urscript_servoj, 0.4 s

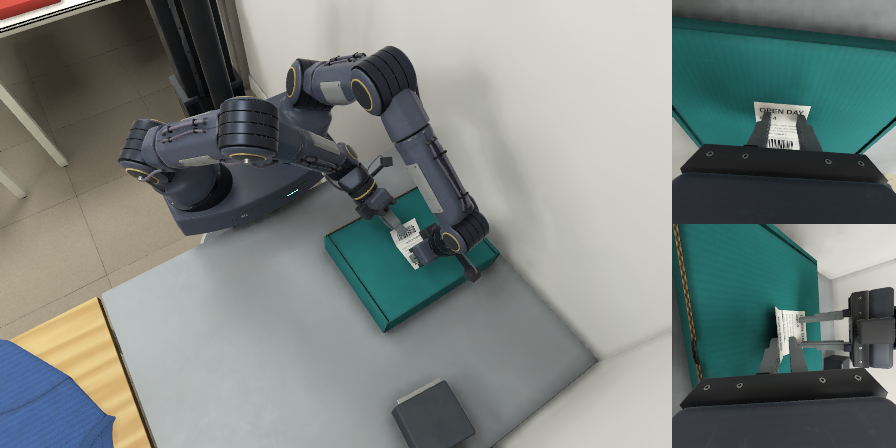R joints -43 68 18 102 57 -53 -125, 422 224 89, 72 33 -61, 64 0 76, 13. L joints -16 55 -34 77 6 70 -8, 500 237 79, -31 0 -95, 1 -100 0, 36. Torso joints 475. Base. Camera 781 -181 985, -43 27 -86, 52 85 0
servoj([-0.7428, 1.1879, 0.3205, 1.7886, 0.9869, -0.9235, -2.1835]) # right
rq_move(224) # right
servoj([-0.2868, 0.9617, -0.5938, 1.3397, 0.1060, 1.2200, -0.1388]) # left
rq_move(172) # left
set_torso([0.475])
set_base([0.000, 0.000, 0.0000])

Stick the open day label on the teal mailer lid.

servoj([-0.7452, 1.1815, 0.3217, 1.7984, 0.9893, -0.9269, -2.1808]) # right
servoj([-0.2846, 0.9674, -0.5925, 1.3409, 0.1076, 1.2113, -0.1387]) # left
set_base([0.000, 0.000, -0.0001])
